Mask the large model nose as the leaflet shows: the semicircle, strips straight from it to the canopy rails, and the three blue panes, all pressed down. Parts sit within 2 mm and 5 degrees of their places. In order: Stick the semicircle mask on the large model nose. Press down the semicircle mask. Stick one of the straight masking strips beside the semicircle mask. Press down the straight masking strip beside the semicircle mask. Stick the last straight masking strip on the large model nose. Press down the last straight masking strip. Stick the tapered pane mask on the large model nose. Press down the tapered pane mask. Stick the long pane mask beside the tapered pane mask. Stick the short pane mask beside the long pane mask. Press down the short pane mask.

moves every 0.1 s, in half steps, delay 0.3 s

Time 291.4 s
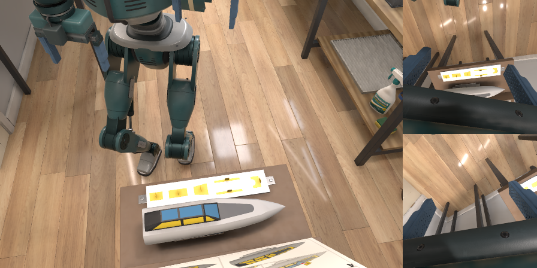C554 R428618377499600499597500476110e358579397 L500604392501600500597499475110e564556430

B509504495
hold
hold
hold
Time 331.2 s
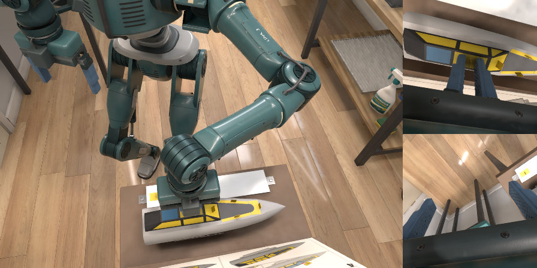C554 R427618366499600499596500472110e357579390 L491657311500600499599500514015e545616361

hold
L500488502
L497472503
L480464516
L460470532
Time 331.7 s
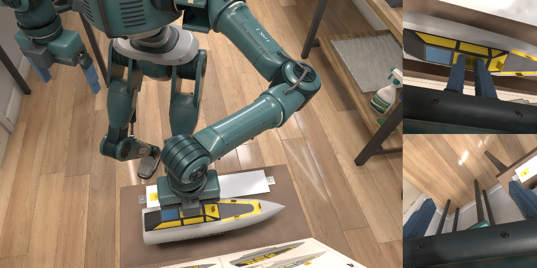C554 R427618366499600499596500472110e357579390 L491657311500600499599500514015e545616361

L439482550e486490489
L427496561e481488485
L421516566
L427536561
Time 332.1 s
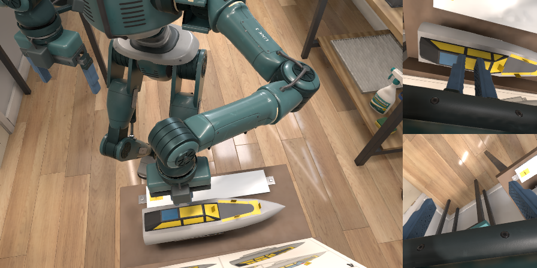C554 R427618366499600500596500472110e357579390 L485651316500600499599500514015e544615360

L447564545
L469586528
L487594511
L495588503
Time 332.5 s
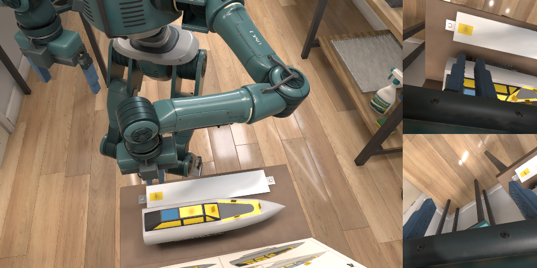C554 R427618366499600499596500472110e357579390 L469658330500600499599500514015e538617357

L500568500
L500544500
L500522500
L500510500
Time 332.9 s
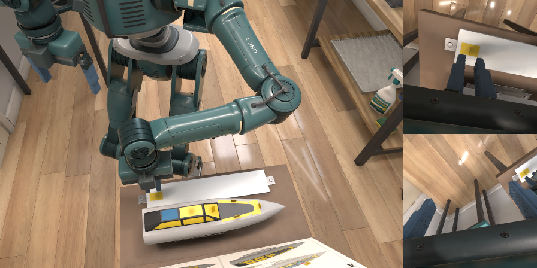C554 R427618366499600499596500472110e357579390 L467676331500600500599500514015e537624359

hold
hold
hold
L502504500500498500500
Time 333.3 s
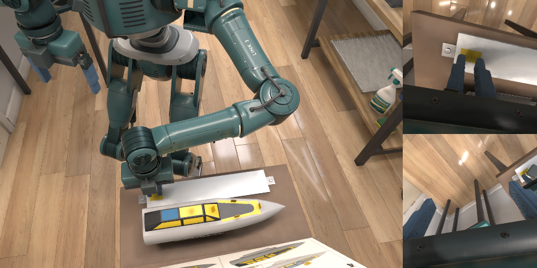C554 R427618366499600499596500472110e357579390 L467679331500600500599500514015e537625359

L502512500
L500516500
L500514500
L500510500
L500508500
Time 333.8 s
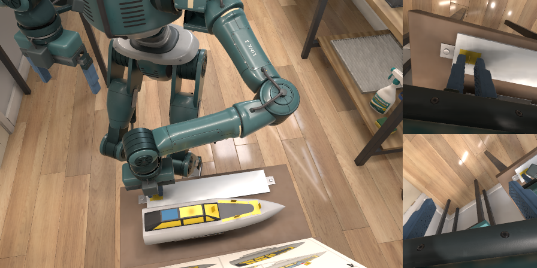C554 R427618366499600499596500472110e357579390 L467681331500600500599500515015e537626359

hold
hold
L500500500500500500485
hold
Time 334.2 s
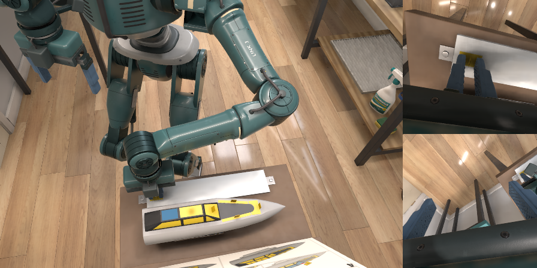C554 R427618366499600499596500472110e357579390 L467683331500600500599500515015e537627359

hold
hold
hold
hold
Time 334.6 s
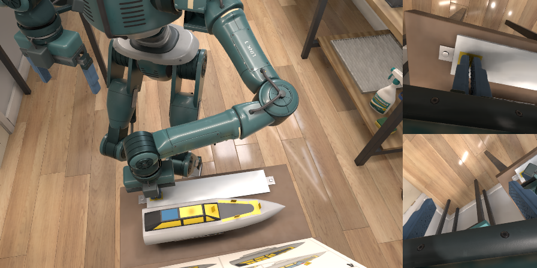C554 R427618366499600499596500472110e357579390 L467683331500600500599501515000e537627359

L500488500
L500474502
L500456500
L500440498
L500422498
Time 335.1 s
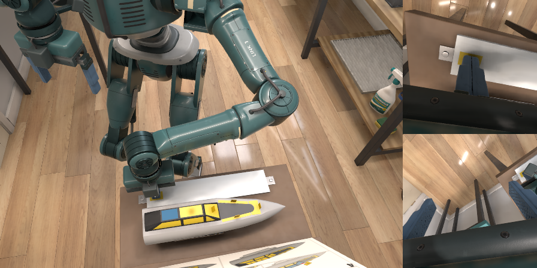C554 R427618366499600499596500472110e357579390 L467681331500600500599500515000e537626359

L503414495
L511414480
L521424464
L531446444
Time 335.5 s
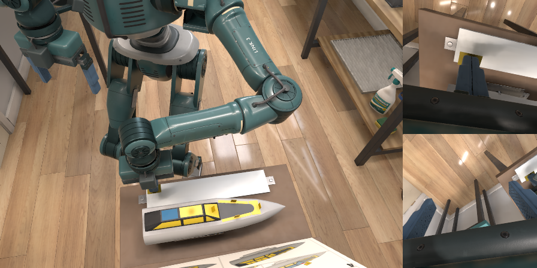C554 R427618366499600499596500472110e357579390 L467667331500600499599501515000e537620357

L541470429500502500500
L541488427
L537498437500500500500
L527506455
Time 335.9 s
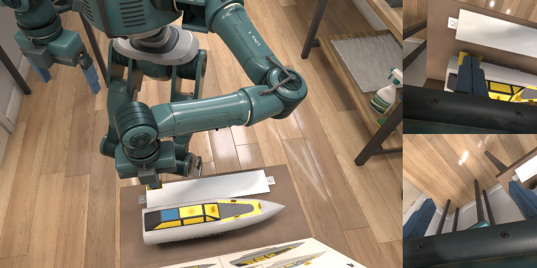C554 R427618366499600499596500472110e357579390 L471654324500600499599500515000e537615356

L516510473
L507508487
L501506496
hold
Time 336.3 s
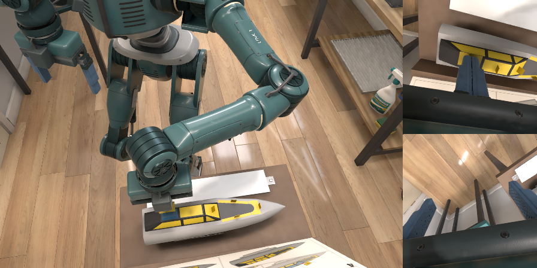C554 R427618366499600499596500472110e357579390 L479653311499600500599501515000e537613356

hold
hold
L500504500
L500508500
